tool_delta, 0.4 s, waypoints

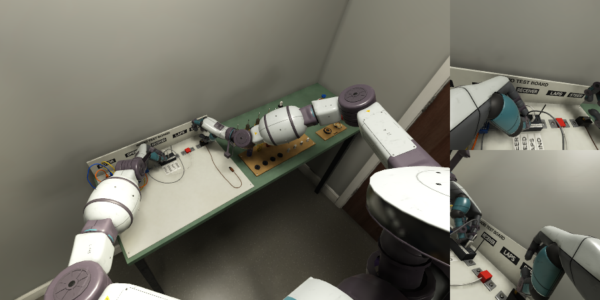R -86 868 847, -59 72 37, -61 -69 38, 9, tips 24 37 133, 26 79 135, 9 54 92. L -239 904 724, 57 71 41, 65 -8 -76, 0, tips 20 -46 153, 24 -71 155, 9 -55 79. Base. Camera 1769, 4 76 65, 100 -5 0

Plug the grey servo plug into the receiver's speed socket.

R500500500500500500501t500500500m500500500 L503501497500500500500t503479493i504522491m500500500 B500499500
